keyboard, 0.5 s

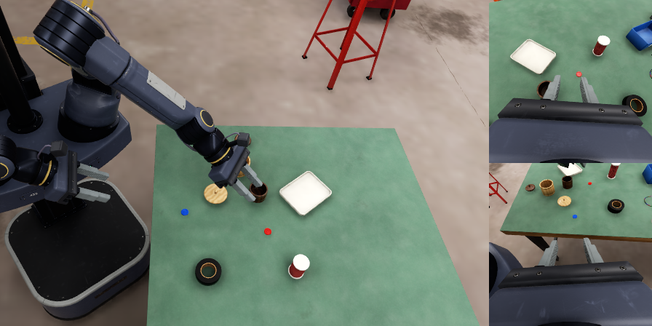R -226 786 500, 76 63 18, 24 -1 -97, 50. L 128 812 539, 70 66 -28, -38 1 -92, 39. Camera 1763, 10 79 60, 99 -13 0

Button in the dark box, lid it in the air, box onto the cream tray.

R> d9 f41 w24 k1 j7 x9 L> d35 f51 s47 i2 q10 j7 x4
